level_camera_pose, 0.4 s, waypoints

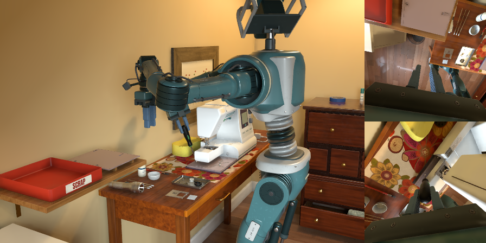R 6 433 1815, 32 95 1, 87 -30 38, 25. L -120 284 1293, 0 100 0, 51 0 86, 23. Base. Camera 1382, 0 21 98, 100 2 0
R501608704532595501587470538025 L470571573500600500551500586023 B500500500

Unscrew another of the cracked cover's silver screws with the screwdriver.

R502608704532595502583473452000
